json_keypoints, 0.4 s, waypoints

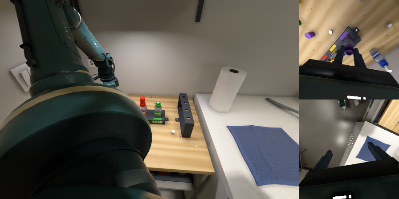R 401 -111 1240, 0 0 -100, 0 100 0, 110. L 171 634 1006, 0 1 -100, 8 100 1, 29. Base. Head 60 38. Camera 73 75 1419, 40 68 -61, 87 -50 0
{"right": {"points": [401.2, -111.3, 1359.6, 401.2, -176.1, 1239.5, 401.5, -46.1, 1239.7]}, "left": {"points": [171.2, 633.1, 1126.2, 173.1, 658.3, 1006.4, 169.3, 609.6, 1006.0]}, "base": [0.0, 0.0, 0.000], "head": [1.046, 0.658]}

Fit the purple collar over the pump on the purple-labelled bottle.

{"right": {"points": [401.6, -111.4, 1359.3, 401.5, -176.2, 1239.3, 401.8, -46.2, 1239.4]}, "left": {"points": [171.2, 633.0, 1120.3, 172.9, 656.4, 1000.5, 169.3, 611.7, 1000.1]}, "base": [-0.4, -0.2, 0.000]}
